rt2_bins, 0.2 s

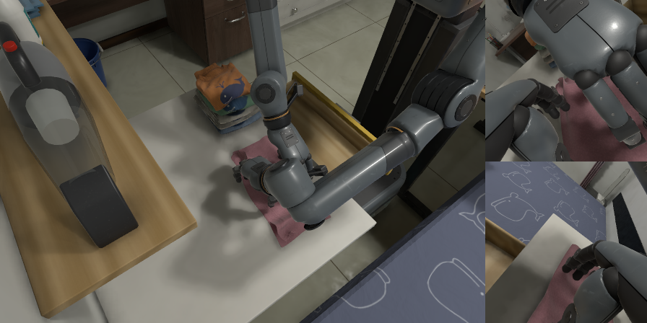R 493 105 779, -1 1 -100, 7 100 1, 80, tips 17 -2 124, 28 95 125, 6 95 125, -17 95 121. L 593 102 776, -1 -1 -100, 8 100 -1, 79, tips 16 1 124, 28 -94 125, 6 -95 124, -17 -95 121. Base. Camera 879 423 1496, -34 -47 -82, -81 58 0

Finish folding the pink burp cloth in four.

0 128 128 128 128 128 128 43 128 128 128 128 128 128 128 128 128 128 128 128 129 128 129 128 128 128 45 128 128 128 128 128 128 128 128 128 128 128 128 128 128 128
